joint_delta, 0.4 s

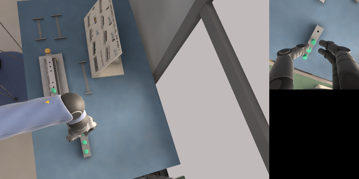R joints 123 54 -133 93 -74 18 81, 781 -528 970, 0 0 -100, 73 69 0, 28, tips 0 -26 176, 15 24 177, -15 25 178. Torso joints 651. Base. Camera 876 -683 2002, 13 36 -93, 99 6 16

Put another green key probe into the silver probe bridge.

R487502486503521494503501t500500500i500501500m500500500 T499 B500500500
